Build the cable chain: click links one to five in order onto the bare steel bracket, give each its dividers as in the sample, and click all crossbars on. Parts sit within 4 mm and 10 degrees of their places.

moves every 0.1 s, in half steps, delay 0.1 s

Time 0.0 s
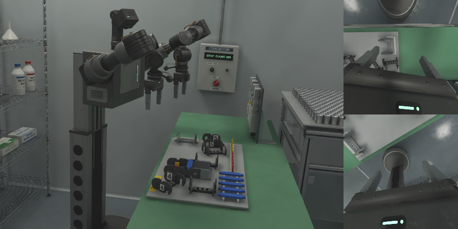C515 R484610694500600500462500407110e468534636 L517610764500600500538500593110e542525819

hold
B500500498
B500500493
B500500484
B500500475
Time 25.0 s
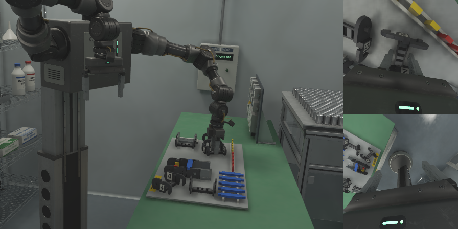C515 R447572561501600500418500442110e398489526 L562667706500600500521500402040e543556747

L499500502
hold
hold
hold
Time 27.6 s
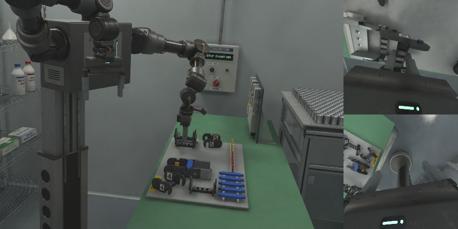C515 R447572561501600500418500442110e397489526 L525654714500600500486500401027e536550764

hold
hold
hold
hold
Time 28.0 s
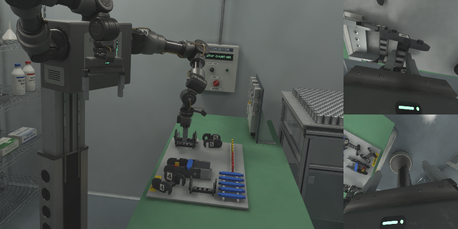C515 R447572561501600500418500442110e397489526 L525655714500600500486500401027e536550763

hold
L500502500
L501506498
L501514498
L498520499
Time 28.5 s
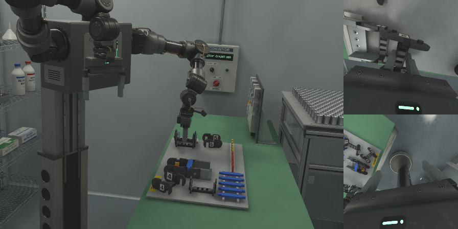C515 R447572561501600500418500442110e397489526 L525656714500600500486500401027e536550763

L498526499
L500532500
L500532500
L500532500
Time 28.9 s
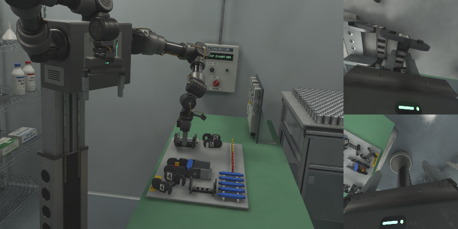C515 R447572561501600500418500442110e397489526 L525661713500600500486500401027e537553761

L500530500
L500528500
L499522502
L500520500
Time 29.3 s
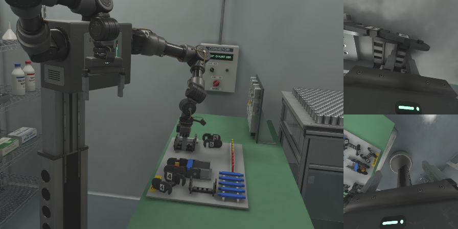C515 R447572561501600500418500442110e397489526 L525667713500600500486500401027e537557759

hold
L500518500
L500512500
L500506500
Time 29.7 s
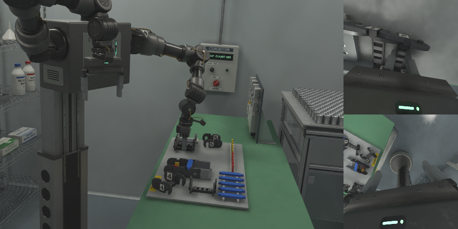C515 R447572561501600500418501442110e397489526 L525668713500600500486500401027e537557759

L500500500
L500494500
hold
L500494500
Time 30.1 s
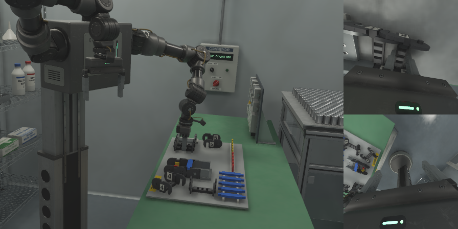C515 R447572561501600500418500442110e397489526 L525668713500600500486500401027e537557760

hold
hold
L500498500502500501513
hold
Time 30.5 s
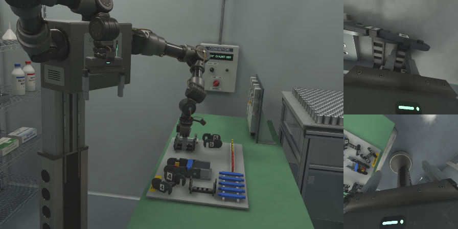C515 R447572561501600500418500442110e397489526 L525667713500600499486499401027e537557760

hold
hold
L498496499
L498478499
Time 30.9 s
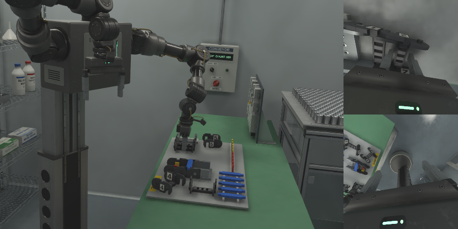C515 R447572561501600500418500442110e397489526 L525667713500600500486500401040e537557760

L500456500
L499430497
L500416488e503456507
L506428449
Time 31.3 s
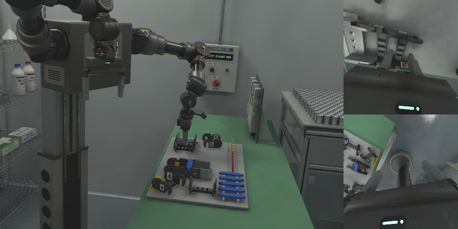C515 R447572561500600500418500442110e397489526 L525656713500600500486499401040e537552762

L512452406
L515478377
L518492370
L518498370e540504360
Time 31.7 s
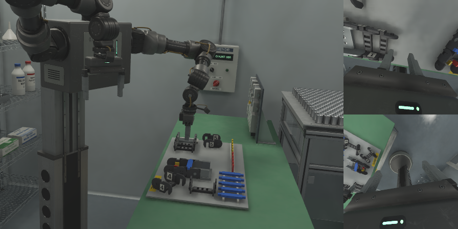C515 R447572561501600500418500442110e397489526 L527648694500600500486500401040e544549748

L515500370e529504363
L513498374e518502370
L514498372e509502373
L517498371
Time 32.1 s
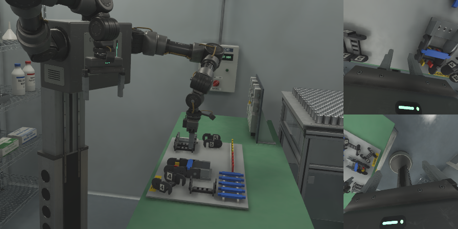C515 R447572561501600500418500442110e397489526 L530647668499600500486500401040e551550720

L517500367
L515500370
L514500372499502497500
L516500373
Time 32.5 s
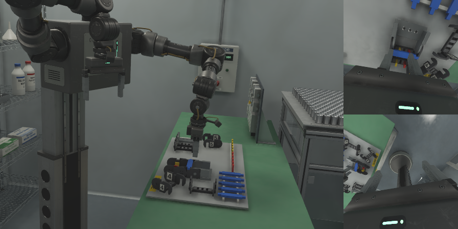C515 R447572561501600500418500442110e397489527 L534647641499600500486500401040e549550695

L515500370
L515500375
L514500379
L515508394
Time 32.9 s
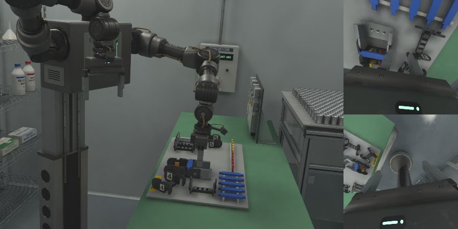C515 R447572561501600500418500442110e397489527 L536647615500600500485500401040e541551672

L512518413
L509528444
L506530471
L505522492
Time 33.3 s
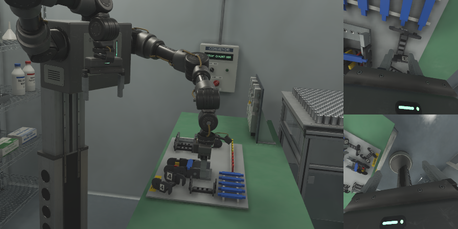C515 R447572560501600500418500442110e397489527 L538651599500600500485500401040e528555653

hold
hold
hold
hold
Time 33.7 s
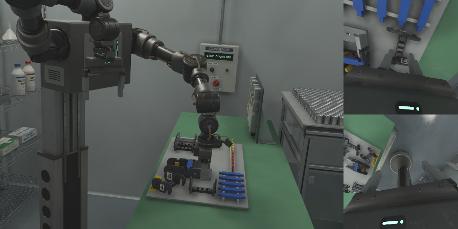C515 R447572561501600500418500442110e397489526 L539653598500600500485500401040e526557651

hold
L500518500
L502536501
L499552502
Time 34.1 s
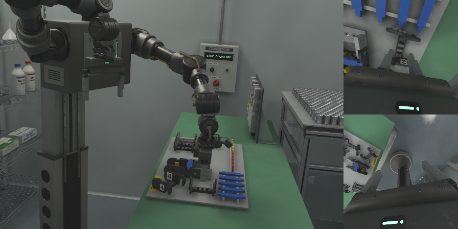C515 R447572561501600500418500442110e397489526 L538656598500600500485500401040e526557651

L502556501
L497550501
L500536500
L500518500
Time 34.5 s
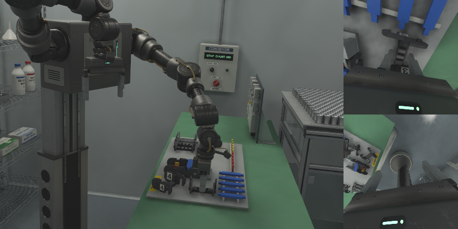C515 R447572561501600500418500442110e397489526 L539666598500600500485500401040e520565649

hold
hold
hold
hold
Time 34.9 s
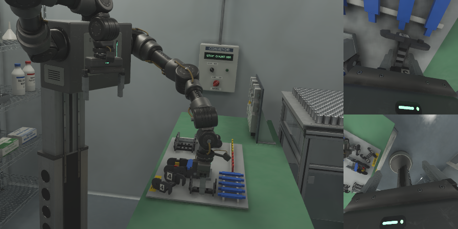C515 R447572561501600500418500442110e397489526 L539667598500600500485500401040e519567648

L501500498500500500460
hold
L498500499
hold
L499496502
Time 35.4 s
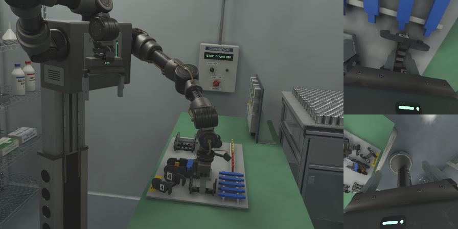C515 R447572561501600500418500442110e397489526 L539667598500600500485500401027e518567648

L500476500
L500452500
L501424503
L499410513e552430530
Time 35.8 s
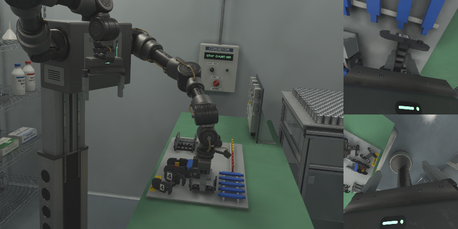C515 R447572561501600500418500442110e397489526 L539663598501600500485500401027e522564649

L491422551e570434565
L484448594
L480472622
L483488633
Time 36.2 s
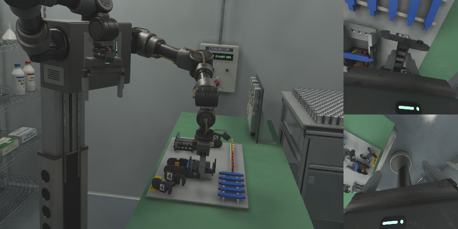C515 R447572560501600500418501442110e397489526 L537648607501600500485500401027e535552662

L479500635
L476502636
L476502633
L476502636
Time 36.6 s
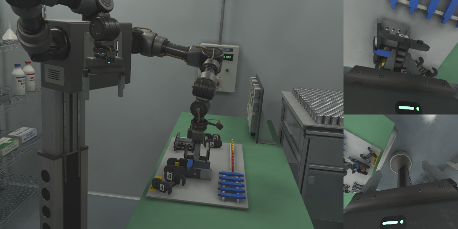C515 R448572561500600500418500442110e397489526 L533647634501600499485499401027e547551687

L477500634e517494617
L478500637e510490620
L479500635
L477502634
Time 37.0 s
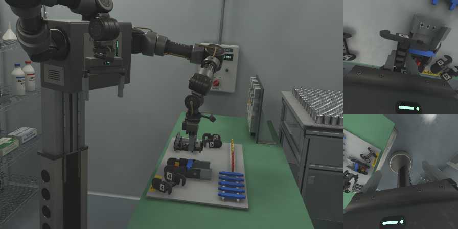C515 R447572561501600500418500442110e397489526 L529647661501600499485500401027e551550711

L478502630
L479504624
L481516606
L485530580
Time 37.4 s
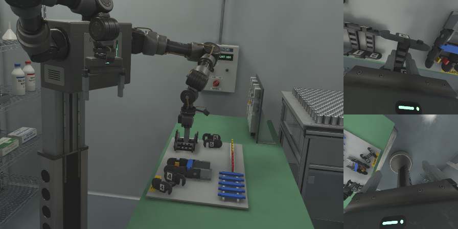C515 R447572561501600500418500442110e397489526 L525647688501600500485500401027e548550737

L492536547
L497534520
L501522503
hold
